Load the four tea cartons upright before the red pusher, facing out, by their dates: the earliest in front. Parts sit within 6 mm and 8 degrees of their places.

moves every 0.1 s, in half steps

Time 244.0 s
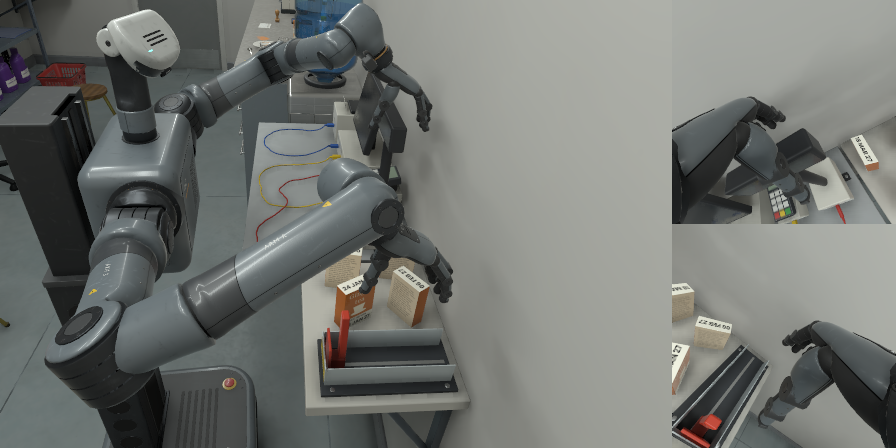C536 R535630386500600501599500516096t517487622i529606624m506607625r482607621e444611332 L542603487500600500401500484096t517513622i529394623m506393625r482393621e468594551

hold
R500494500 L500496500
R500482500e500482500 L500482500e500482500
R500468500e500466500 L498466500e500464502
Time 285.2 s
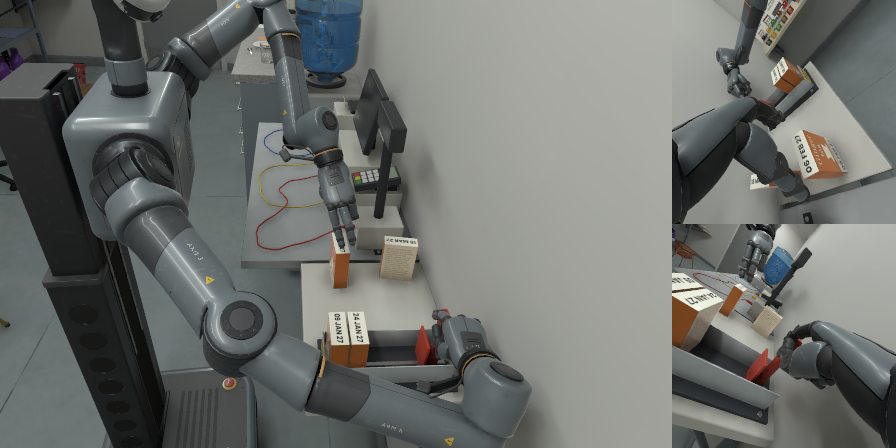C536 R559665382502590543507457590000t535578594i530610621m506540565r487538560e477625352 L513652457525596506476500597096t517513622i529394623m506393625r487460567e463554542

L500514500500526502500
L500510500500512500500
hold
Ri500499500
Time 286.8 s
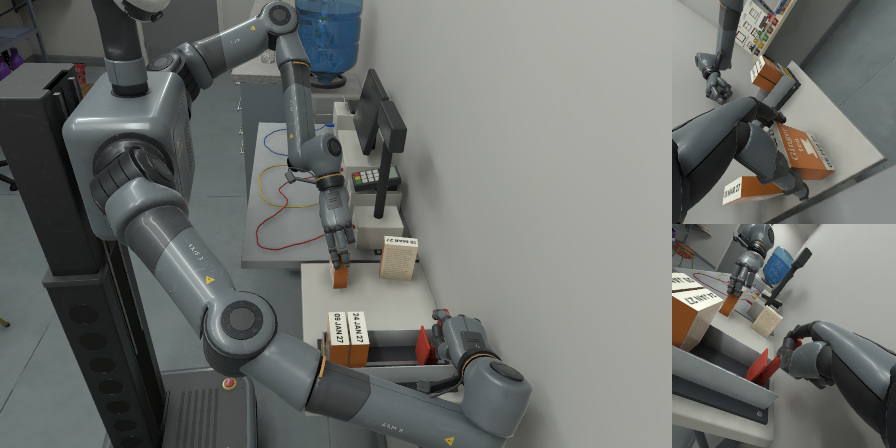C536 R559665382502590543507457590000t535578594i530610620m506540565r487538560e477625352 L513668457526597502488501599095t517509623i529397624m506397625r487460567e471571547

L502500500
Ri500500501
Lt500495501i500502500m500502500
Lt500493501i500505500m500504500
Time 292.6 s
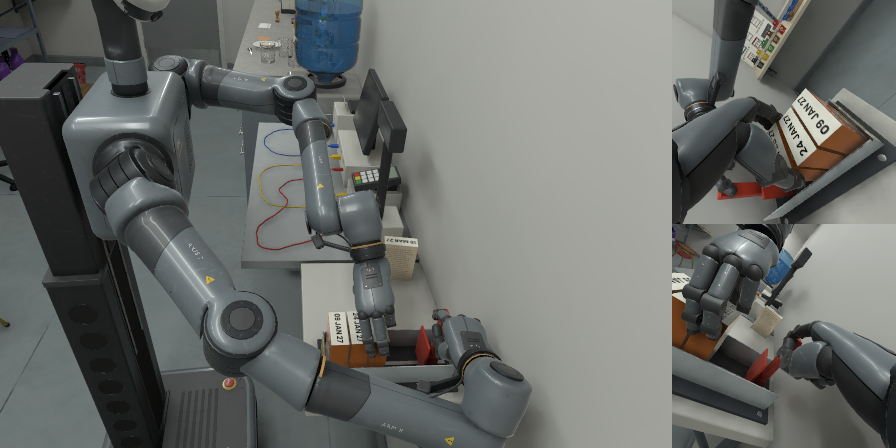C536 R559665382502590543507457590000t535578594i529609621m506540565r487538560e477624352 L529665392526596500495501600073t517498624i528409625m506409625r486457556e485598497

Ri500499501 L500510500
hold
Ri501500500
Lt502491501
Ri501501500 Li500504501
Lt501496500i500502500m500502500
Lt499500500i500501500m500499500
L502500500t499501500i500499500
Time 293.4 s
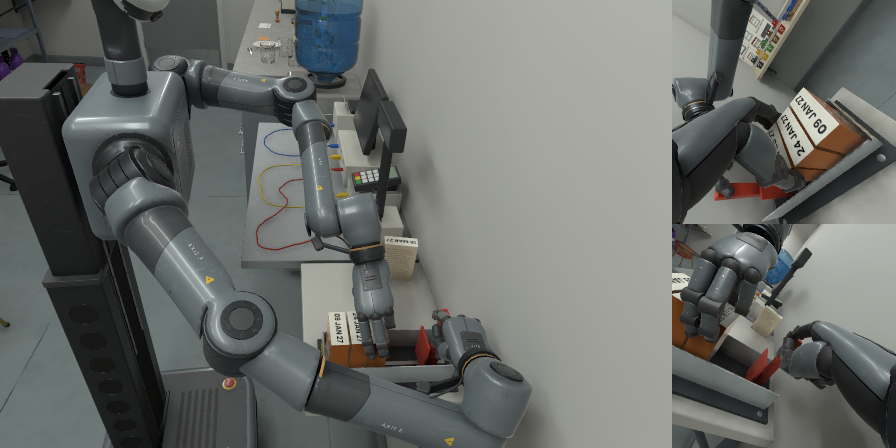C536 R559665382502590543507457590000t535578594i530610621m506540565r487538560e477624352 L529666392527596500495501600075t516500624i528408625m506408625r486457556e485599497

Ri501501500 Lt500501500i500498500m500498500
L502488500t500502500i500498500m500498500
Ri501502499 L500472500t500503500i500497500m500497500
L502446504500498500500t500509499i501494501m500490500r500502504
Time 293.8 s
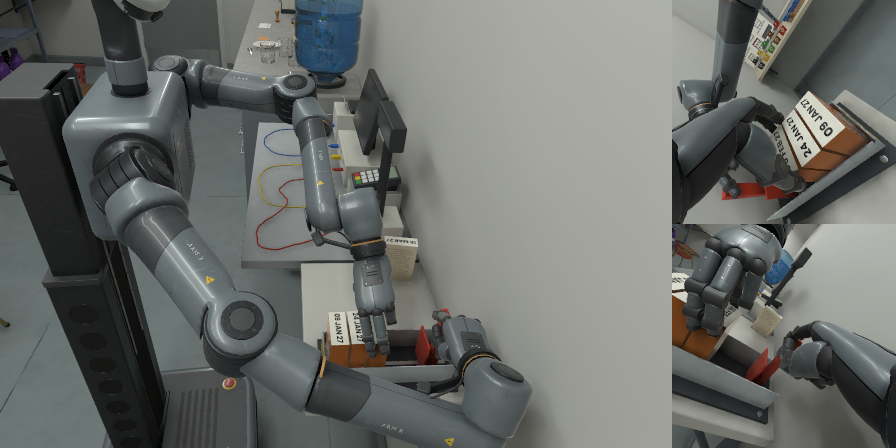C536 R559665382502590543507457590000t535578594i530611621m506540565r487538560e477624352 L529663392526596500495501600080t516502624i528405625m506405625r486457556e485597498

L505418512500492500500t501510498i501492500m500488500r500501505e501448518
Ri501501499 L511414535500480498500t501508498i501492498r500501505
Ri501500500 L516430559500464498500r500501506
Ri500499500 L522456580502450498500
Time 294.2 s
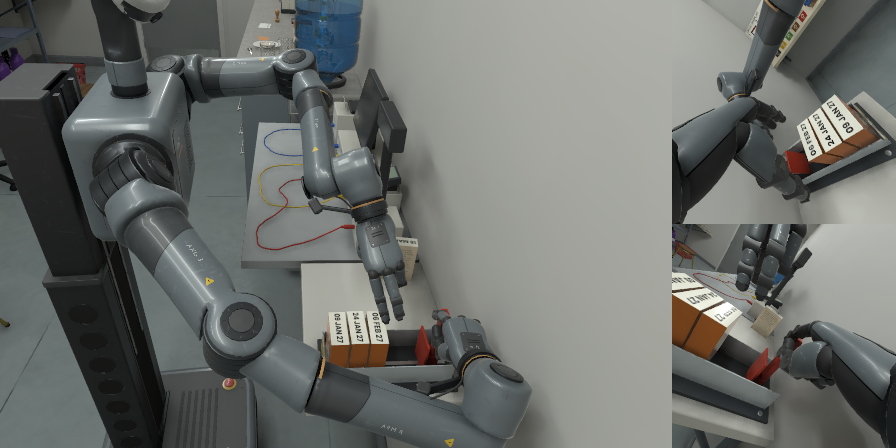C536 R559665382502590543507457590000t535578594i530611620m506540565r487538560e477625352 L531646401527596505475502597096t517512622i529395624m506394625r487459564e485586505

Ri500498500 L525482592502442498500m500499500r500501504
L527498596502440498500i500499500
L529502598502438498500
Ri500499500 L529502596504438498500e493484540
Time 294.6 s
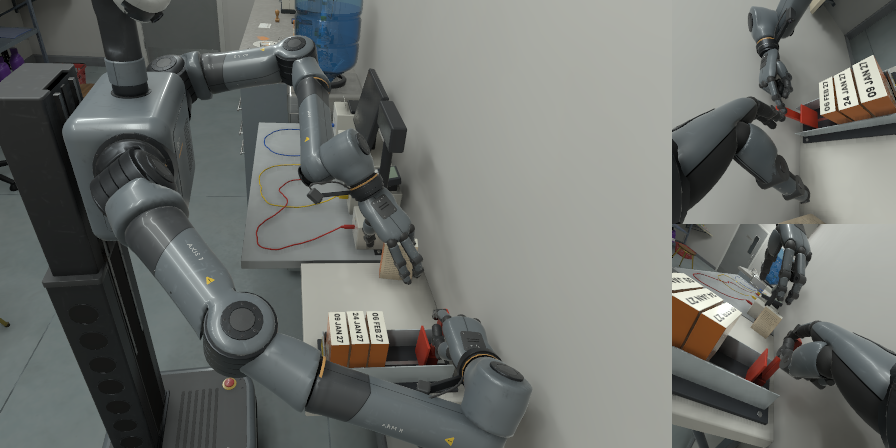C536 R559665382502590543507457590000t535578594i529610620m506540565r487538560e477625352 L537644423524595518435501576096t517513622i529393623m506393625r487460566e484582518

Ri500498501 L529502598504438498500
Ri500498501 L529506596504438498500
L531516599504436500500
Ri500499500 L531530597504438502500e499504512
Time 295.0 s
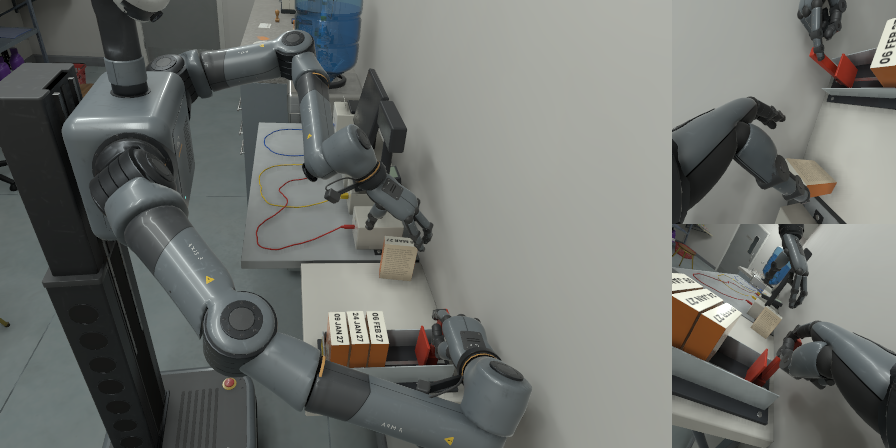C536 R559664382502590543507457590000t535578594i529609621m506540565r487538560e477625352 L543646445513595529408501539096t517513622i529394623m506393625r487460566e483581524

L529546592506442502500e501514508
Ri501501500 L522546576506454500500e502516506
Ri501501500 L516536551504468500500
L510520527502482500500
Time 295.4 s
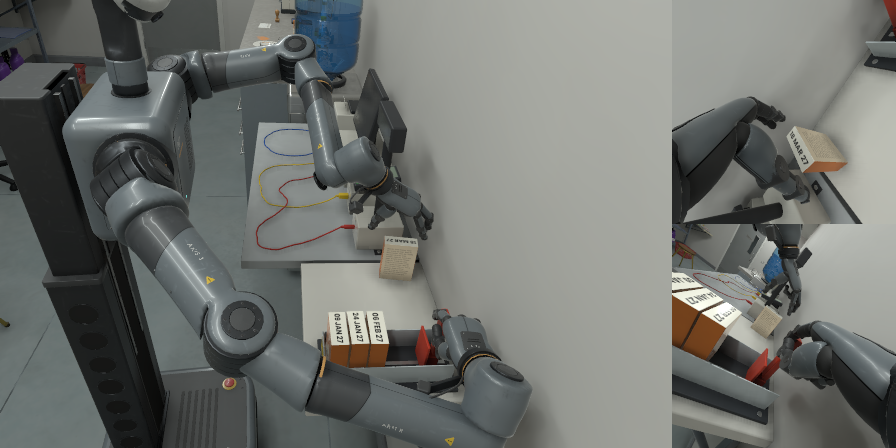C536 R559665382502590543507457590000t535578594i529609620m506540565r487538560e477625352 L546654459503594534400500509096t517513622i529394623m506393625r487460566e483584526

L503508510
hold
L500500500500500500500
hold
Ri501500501
hold
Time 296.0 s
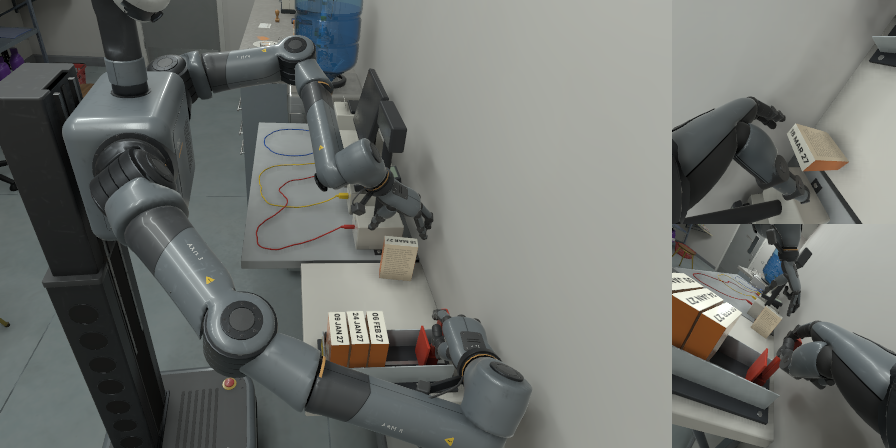C536 R559665382502590543507457590000t535578594i530610621m506540565r487538560e477625352 L546655460503594534400500508096t517513622i529394623m506393625r487460566e483584526

hold
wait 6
Ri501499499
hold
Ri501501499
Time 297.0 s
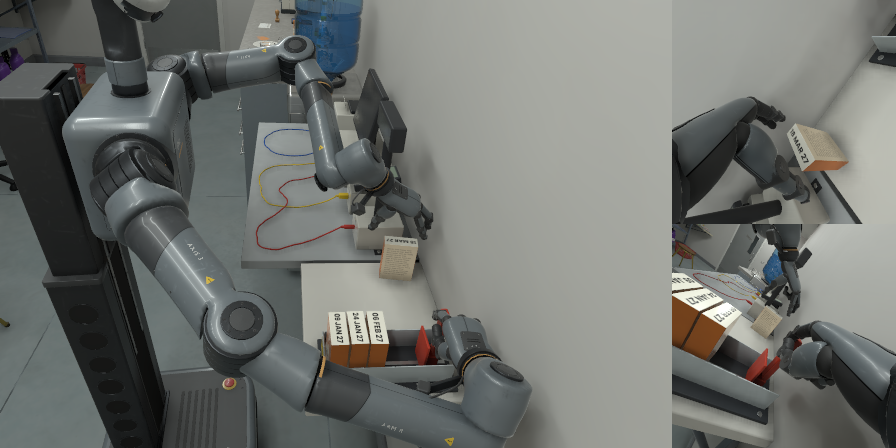C536 R559665382502590543507457590000t535578594i529609620m506540565r487538560e477625352 L546655460502594534400500508096t517513622i529394623m506393625r487460566e483584526

hold
Ri501500500 Lt500497501i500504501m500504500
Ri501501500 L502500500
Ri501501500 L504500500t500497501
Ri501501500 L508506501
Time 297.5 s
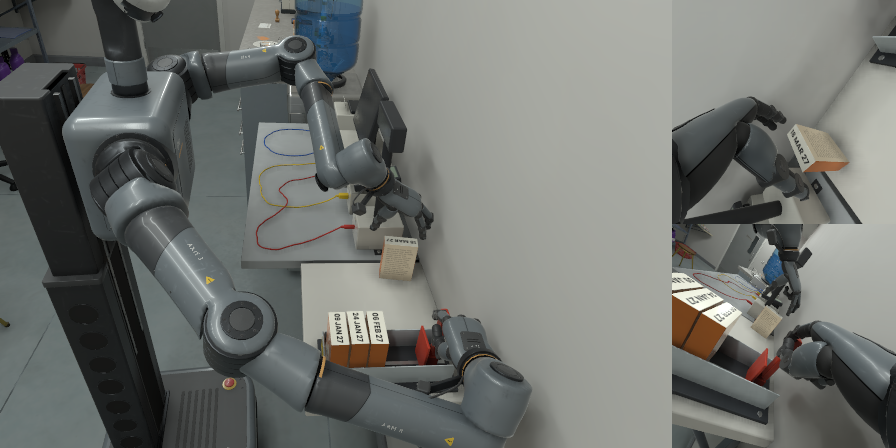C536 R559665382502590543507457590000t535578594i530610621m506540565r487538560e477625352 L547655460503594534400500508096t517510623i529398624m506397625r487460566e483584526

Ri501501500 L512514501
Ri501501500 L512526501
L508536501
L504544500
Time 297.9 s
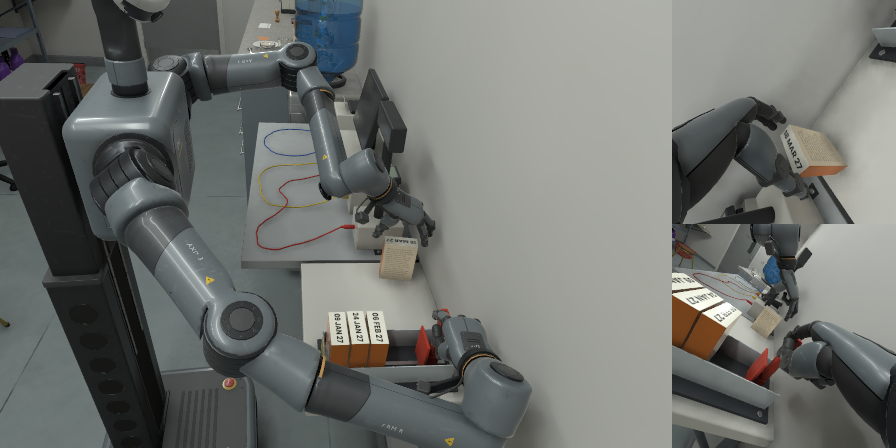C536 R559665382502590543507457590000t535578594i530611621m506540565r487538560e477625352 L549661460502594534400500508095t517509623i529398624m506397625r487460566e484588524

Ri501501499 L502544500
Ri501501499 L502536502e502514494
Ri501500499 L502524502
L500512500
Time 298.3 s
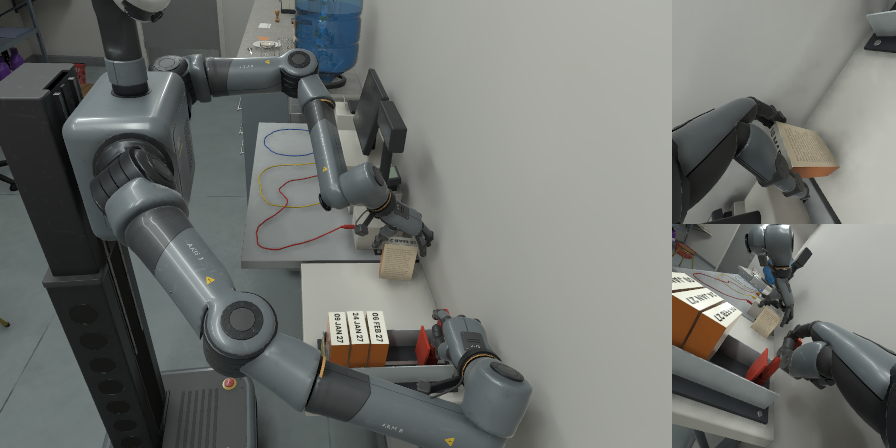C536 R559665382502590543507457590000t535578594i530610620m506540565r487538560e477625352 L549668460502594534400500508095t517509623i529398624m506397625r487460566e485591523

hold
Ri500499501
hold
Lt500497501i500502501m500501500
Ri501500500 Lt500492501i499506500m500505500
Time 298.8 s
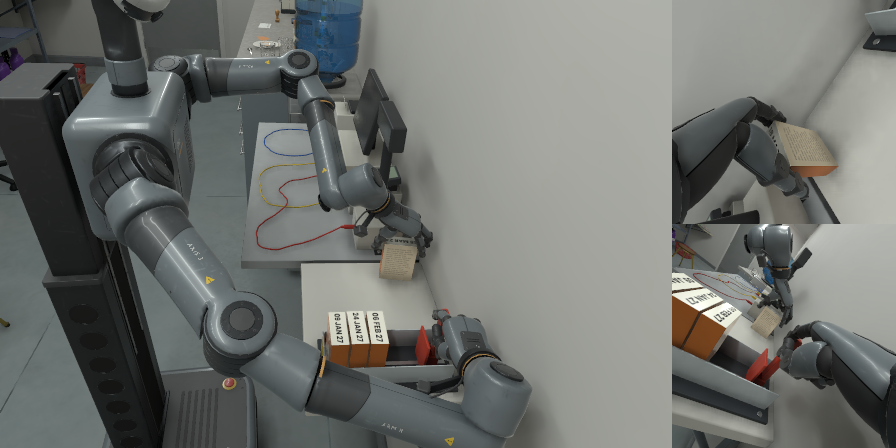C536 R559665382502590543507457590000t535578594i530610621m506540565r487538560e477625352 L549668460503594534400500508094t517509623i529398625m506397625r487460566e485592523

hold
Lm500505500
Lt500497500i500504500m500505500
Lt499496500i499506500m500505500
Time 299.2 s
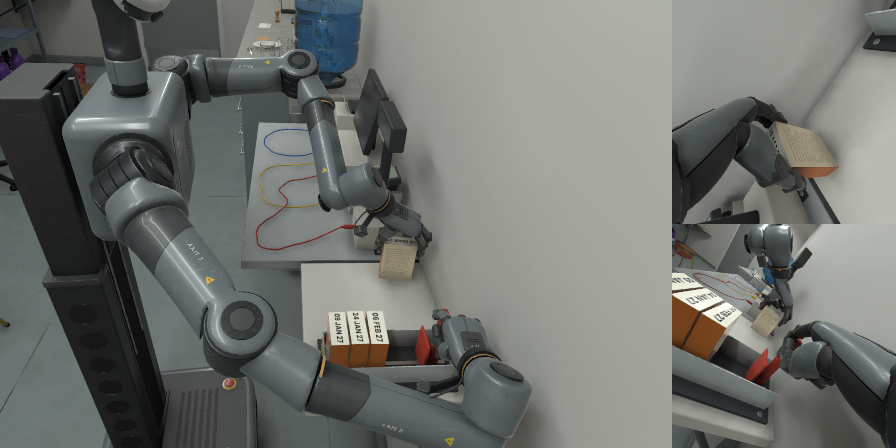C536 R559665382502590543507457590000t535578594i530610620m506540565r487538560e477625352 L549668460502594534400500508080t517501624i528405625m506403625r487460566e485592523

Lm500505500
Lt500501500i500500501m500505500
Li500499500m500505500
Lt500497500i500503500m500501500
Lt500490501i500506500m500501500r500500498
